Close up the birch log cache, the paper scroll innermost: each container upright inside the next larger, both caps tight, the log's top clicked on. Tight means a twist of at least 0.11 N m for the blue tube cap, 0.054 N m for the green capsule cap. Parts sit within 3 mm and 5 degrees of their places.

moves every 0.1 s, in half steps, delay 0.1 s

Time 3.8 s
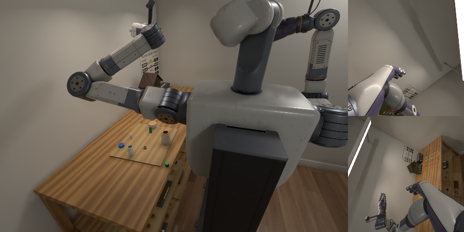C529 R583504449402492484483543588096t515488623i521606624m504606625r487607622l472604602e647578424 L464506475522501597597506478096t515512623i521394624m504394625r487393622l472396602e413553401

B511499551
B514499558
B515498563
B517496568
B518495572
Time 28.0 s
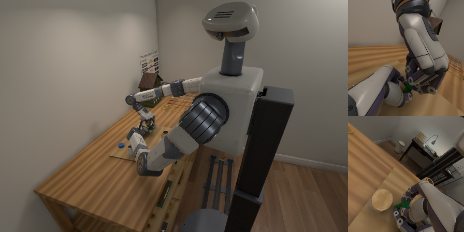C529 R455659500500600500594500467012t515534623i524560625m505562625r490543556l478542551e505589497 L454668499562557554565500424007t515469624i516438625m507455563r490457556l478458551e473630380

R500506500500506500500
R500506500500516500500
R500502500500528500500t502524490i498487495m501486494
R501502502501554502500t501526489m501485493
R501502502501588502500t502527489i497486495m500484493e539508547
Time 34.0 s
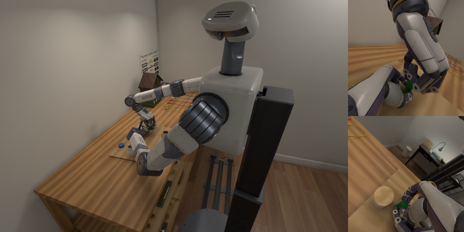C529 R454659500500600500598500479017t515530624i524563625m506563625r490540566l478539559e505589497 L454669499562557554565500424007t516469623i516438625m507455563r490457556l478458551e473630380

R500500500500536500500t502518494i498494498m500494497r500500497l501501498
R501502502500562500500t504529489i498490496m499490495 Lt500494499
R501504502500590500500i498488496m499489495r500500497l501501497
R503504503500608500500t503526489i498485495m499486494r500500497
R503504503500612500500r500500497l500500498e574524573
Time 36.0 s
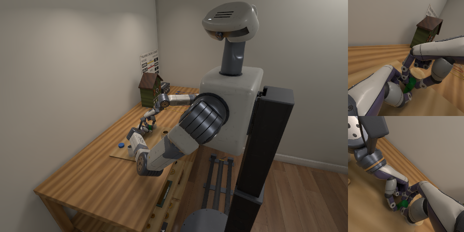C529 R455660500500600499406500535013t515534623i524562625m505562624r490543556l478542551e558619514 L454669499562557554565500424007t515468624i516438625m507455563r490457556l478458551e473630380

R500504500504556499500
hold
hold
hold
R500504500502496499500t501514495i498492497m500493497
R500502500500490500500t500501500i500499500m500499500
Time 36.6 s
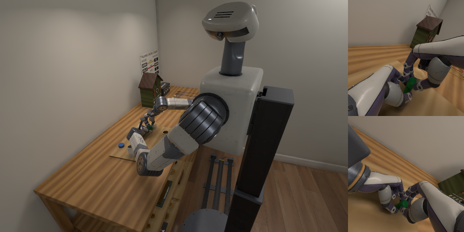C529 R455660500500600500418500557013t515534623i524562625m505562624r490543556l478542551e555623510 L454669499562557554565500424007t515468624i515438625m507455563r490457556l478458551e473630380

R500502500500476500500t500498500i500502500m500502500
R500500500502460499500t500497500i500504500m500504500
R500500500501432497500t500495500i500506500m500506500r500499502l500499501
R501498502499406498500t500493500i500505500m501506500r500498504l500499504
R501498504500392500500t500495501i500502501m501503501r501497505l501498506
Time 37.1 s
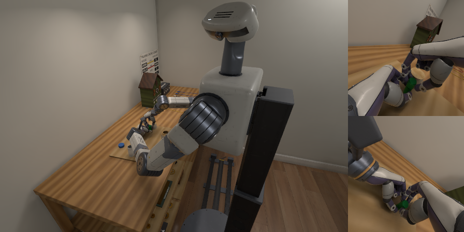C529 R455660499501600500403501525024t515529624i524568625m505567624r490542557l478541551e559616517 L454669499562557554565500424007t515469624i516438625m507455563r490457556l478458551e473630380

R501498502499392503500r500499506l501500504e490420555
R500500500498396501500l500500502e469410550
R498498505498402501500r500500504l500500502e454428532
R497498503498402501500r500500502
R498498501498396501500r500500502
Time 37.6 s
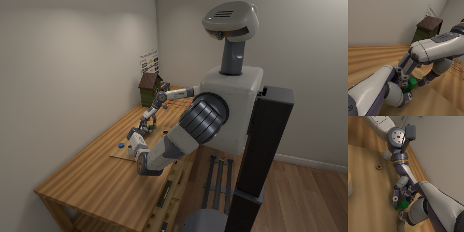C529 R455660500500600501419501442029t515524625i524568626m506569625r490540564l478540557e552601525 L454669499562557554565500424007t515469624i516438625m507455563r490457556l478458551e473630380

R497500499498390501500l501500501
R497500499497386499500
R497500497499386498500
R499498496501384497500l500499501
R499498498502384499500e385462436
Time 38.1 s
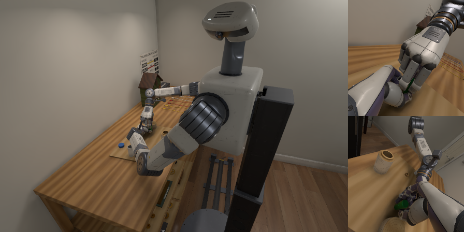C529 R455660500499600500498500400029t515525625i524568626m506569625r490541566l479540558e528598515 L454669499562557554565500424007t515469624i516438625m507455563r490457556l478458551e473630380

R499500498501382497500
R498500501501382497500
R499498498501384497500
R499498498502390499500
R502498499504400499500
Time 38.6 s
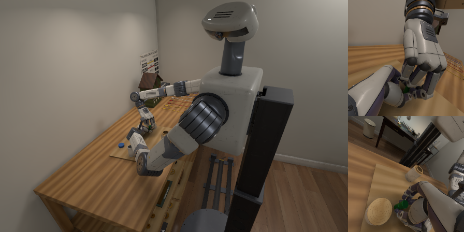C529 R454660500499600499582500443029t515525625i524568626m506569625r490540566l478539559e507591499 L454669499562557554565500424007t515469624i516438625m507455563r490457556l478458551e473630380

R500498500504422499500
R500500500504458499500
hold
hold
R500500500499500498500
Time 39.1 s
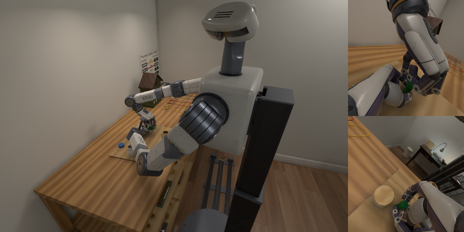C529 R454660500500600500599500484029t515525625i524568626m506569625r490540566l478539559e506590497 L454669499562557554565500424007t515469624i516438625m507455563r490457556l478458551e473630380

hold
hold
R500500500500502500500t500504500i500495500m500496500
R499500503501504502500t500506500i500493500m500489500
R499500503500508500500i500493500m500495500
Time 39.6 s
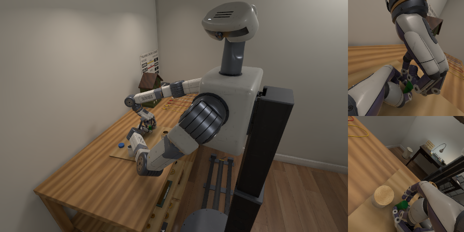C529 R454659500500600500599500483025t515526625i524566626m506567625r490540566l478539559e505590496 L454669499562557554565500424007t515469624i516438625m507455563r490457556l478458551e473630380

R501500502500514500500t500505500i500494500m500494500
R500500500500526500500t500501499i500498499m500498499e498496501
R501502502500540500500t501512496i499493497m500492497r500500499l501500499
R499502503500566500500t503524491i498489495m500488494r500500497l501500497
R501504502500592500500
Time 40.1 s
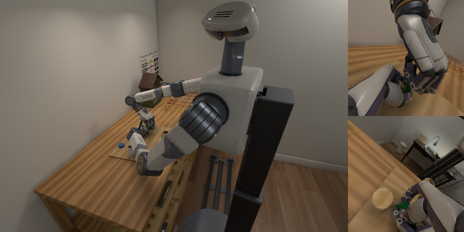C529 R454660500500600500592500462015t515530624i524560625m506562625r490540565l479539559e506590497 L454668499562557554565500424007t515468624i515438625m507455563r490457556l478458551e473630380

R501504502500610500500m499488495r500500497l501500497
R501504504501614502500t503524491i498489497m499486494r500500497l501501498e578526578
R503504503501614502500t503527489i497488496m499485493l501501498
R503504503501614502500t503528488i497487495m499484492r500500497l500500498
R503504501498614501500l500500498 Lt501493498i502510497
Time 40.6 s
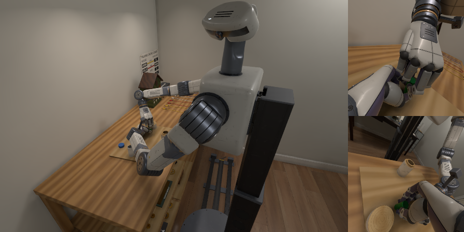C529 R455660500500600501525501403013t516532624i524559625m507562625r490540561l479540554e525597513 L454669499562557554565500424007t515468624i515438625m507455563r490457556l478458551e473630380

R501504502499614503500r500501497l500500498e616526560 Lt501495499i501508498
R503504501501614502500 Lt501494498i502510497
R503504501501614502500 Li501509497
R503504501499606503500t502527489r500501498l500501499 Lt500493498i501511496
R502504499499600503500 Lt500495499i501509497m500499499r500500499
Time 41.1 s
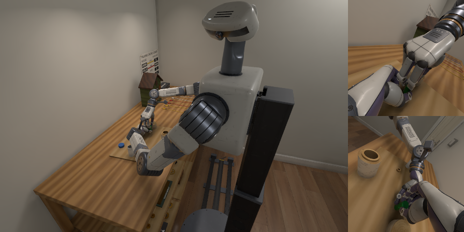C529 R455660500501600500435501424013t516532623i524559625m506561625r490541558l479540552e550601524 L454669499562557554565500424006t516468623i516437625m507455563r490457556l478458551e473630380

R503504497501596502500e561534497 Lt500493498i502511496
R500504496501596502500r499501499l500501499e550572469 Lt500491498i502513496
R501504497501600502500e536594446
R500504500502606499500 Lt501495499i501507498
R501502502502604499500
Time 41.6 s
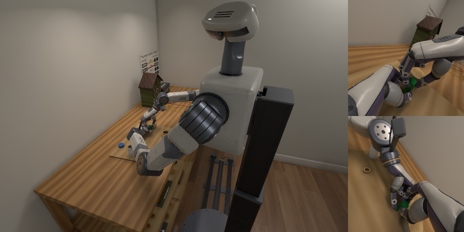C529 R455660499500600499400500497013t516532624i524559625m506561625r490542556l478542551e560615518 L454669499562557554565500424007t515468624i515439625m507455562r490457556l478458551e473630380

R500502500503596501500
R500502500503580501500 Lt500494498
R500502500504546499500
hold
R501502502502502499500r500501500
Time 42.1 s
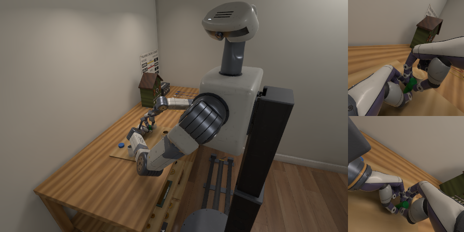C529 R455660500500600500417500556013t516532624i524559625m506561625r490542556l478542551e555624509 L454669499562557554565500424008t515469624i516438625m507455562r490457556l478458551e473630380

Rt501520493i498491497m499487495
Rm499488495
R500502500502498499500t500509498i499496499m500494498
R500502500502494499500t500499500i500500499m501500500r500499500
R500500500500482500500t500498500i500502500m501503500
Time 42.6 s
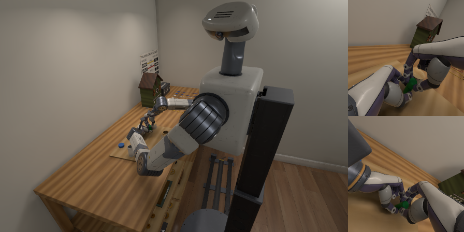C529 R455660500500600500417499556015t516531624i524559625m506562626r490543556l478542551e556623509 L454669499562557554565500424008t515469624i516438625m507455562r490457556l478458551e473630380

R501500502499468498500t500497500i500504500m500505500
R501500502499442498500t500494500i500508500m500507499r500499502l500499501
R501500502500412500500i499509500m500505500r500498506l501498505
R501498502498396501500t500497500i499505500m500502500l500499504
R499496503498394501500l501499506
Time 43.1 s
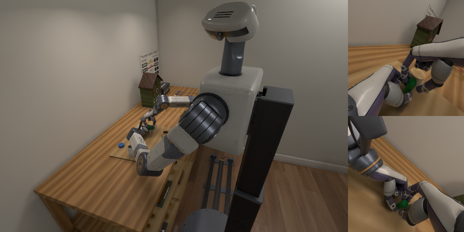C529 R455660500501600501401501512030t516524624i524569625m506569625r490541560l478540554e560615518 L454669499562557554565500424008t515469624i516438625m507455562r490457556l478458551e473630380

R498496501499398503500i500499500r500500502e477426547
R496496501499402503500t499501500r500500502l501499504
R498496505498402501500r500500502l500500502e449458512
R498498501497396499500r500500502
R498498501498390501500r500500502
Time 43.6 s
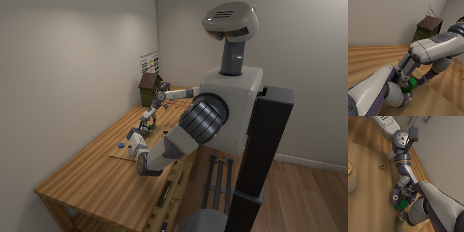C529 R455660500501600501426501433029t515525624i524569625m506569625r490540564l479539559e550604523 L454669499562557554565500424008t515469624i516438625m507455562r490457556l478458551e473630380

R497498499498386501500
R496498500498384501500
R495498498499382498500
R497500497501384497500
R499498496502384499500
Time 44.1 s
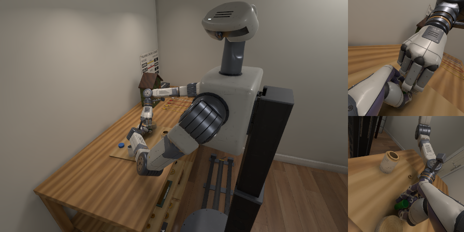C529 R455660500499600499513500401028t515525624i524569625m506569625r490540566l479539559e524599512 L454669499562557554565500424008t515469624i516438625m507455562r490457556l478458551e473630380

R499498498502384499500
R499498498502384499500
R498498501503386497500e436468436
R500498500503396497500
R498498501504414499500
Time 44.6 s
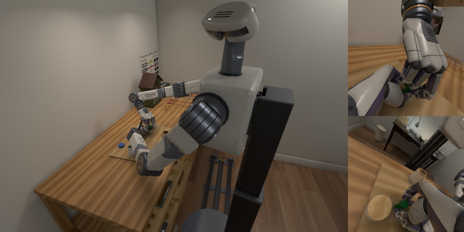C529 R454660500499600499589500454028t515525624i524569625m506569625r490540566l479539559e506591497 L454669499562557554565500424008t515469624i516438625m507455562r490457556l478458551e473630380

R500500500502448499500
R500500500502478499500
hold
hold
hold
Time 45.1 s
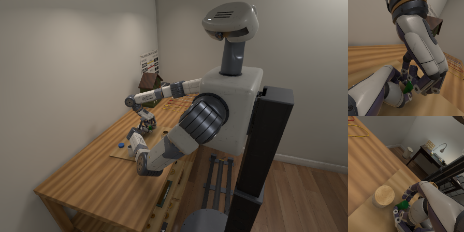C529 R454660500500600500599500484028t515525624i524569625m506569625r490540566l479539559e505591496 L454669499562557554565500424008t515469624i516438625m507455562r490457556l478458551e473630380

R500500500500502500500t500510500i500490500m500490500
R500500500500506500500t501506499i500498500m500497499
R500500500500510500500t500502500i500497500m500496500
R500500500500514500500t500501500i500498500m500497499
R500500500500524500500t501513496i499491498m499491497r500500498l500500499
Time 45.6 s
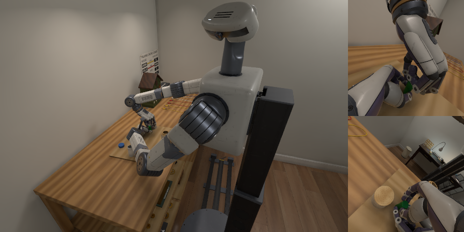C529 R454660500500600500598500480019t515530624i524564625m506565625r490540566l479539559e505591496 L454669499562557554565500424008t515469624i516438625m507455562r490457556l478458551e473630380

R500500500500538500500t502521493i498489496m499488495r500500497l501500497
R501502502500568500500t502517494i499492497m499491496
R501502502500594500500t502519494i499492497m500489496r500500497l501501497e530508534
R501504504500610500500t502518494r500500497 Lt502494499
R501504504501614502500t502521492i498491497m500488495l500500498
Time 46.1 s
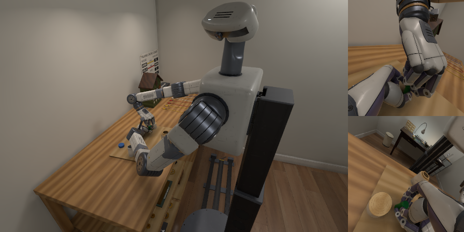C529 R454660500500600500574500433014t515533623i524560624m506563625r490540562l479540556e510593501 L454669499562557554565500424007t515469624i516438625m507455562r490457556l478458551e473630380

R503504503499614503500t503524491i498489496m500486494r500500497l500500498
R503504501499616503500t503526489i498487495m499485493l500500498e611540576
R503504501498614501500r500501497l500501498 Lt501494498i501508498
R503504501500614500500l500501498 Lt501493498i501509498
R503504501501614502500i497488496l500501498 Lt501491498i501511497
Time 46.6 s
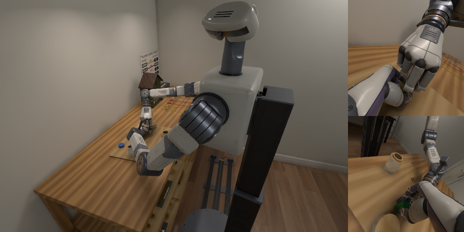C529 R455660500501600500487500401012t515534623i525560624m505563625r490540558l478541553e536602518 L454669499562557554565500424007t515468624i516438625m507455562r490457556l478458551e473630380

R502504499501614502500e609514541 Lt501495499i501508498
R504504499501608502500r500501499l500501499 Lt501495499i501509498
R503504497501602502500e576516515 Lt501492498i502512497
R500504496501600502500e563550485 Lt501490497i502514495
R500504496501600502500r499502499e549584454 Lt501492498i502511496
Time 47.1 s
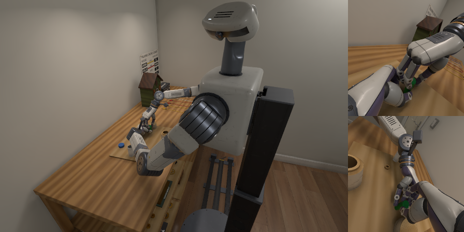C529 R455660500501600500413501450012t515534623i524560625m505562625r490542556l478542551e556607523 L454669499562557554565500424007t516468624i515438625m507455562r490457556l478458551e473630380

R501504497501606502500e533596434 Lt501493498i502510497
R502504499503610501500 Lt500495499i501507498
R500502500503606501500
R498502501502596499500
R500502500502570499500
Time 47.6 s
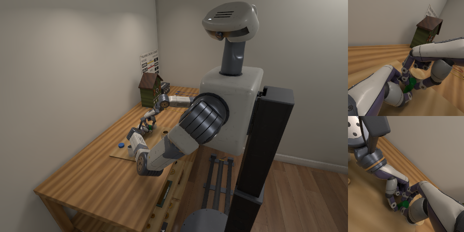C529 R455660500500600499407500536012t515534623i524560625m505562625r490543556l478542551e558625508 L454669499562557554565500424007t515468624i515438625m507455562r490457556l478458551e473630380

R500502500504536499500
Li501508498
Rt500517494i497491497m501488495 Lt500494498i501509497
Rt500519493i497490496m501487494 Li501508498
Rt500516495i498492497m500490496
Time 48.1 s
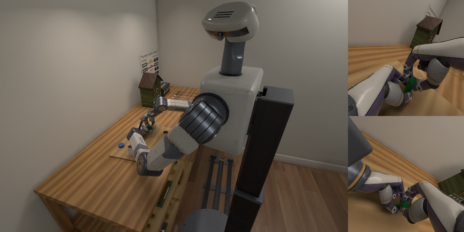C529 R455660500500600500418500557013t515533623i524560625m506563625r490543556l478542551e556627505 L454669499562557554565500424007t515469624i515438625m507455562r490457556l478458551e473630380

R500502500500496500500t500506498i500497499m499496499 Li501507498
R500502500500490500500t501500500i501501500m499501500
R501500502500478500500t501498500i501503500m500503500
R501500502500462500500t500496500i500505500m500505500
R501498502500428500500t499494500i499507500m501506500r500498504l501498503
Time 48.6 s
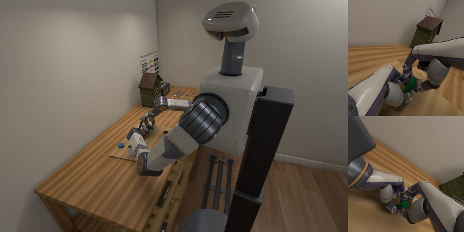C529 R455660499500600500412500548018t516531624i525562625m505565625r490543556l478542551e558626507 L454669499562557554565500424008t515469624i515438625m507455562r490457556l478458551e473630380

R500498500500398500500i499507501m501503500l500499503
R500496504498388501500i499504501r500498507l500499504
R499498503498390501500t500498501r500500504l500499502
R497498503498396501500i500499500r500500502l501498504
R496498501498396501500r500500502
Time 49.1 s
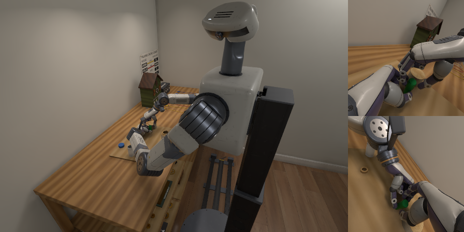C529 R456660500501600501405501468029t515525624i523570626m506568625r490541562l478540555e557613519 L454669499562557554565500424008t515469624i515439625m507455562r490457556l478458551e473630380

R496496501498394501500l501499503
R498498501498384501500r500500502
R497498499498380501500r500500502l500500502
R497498497497374499500
R495498498499376498500e371446456
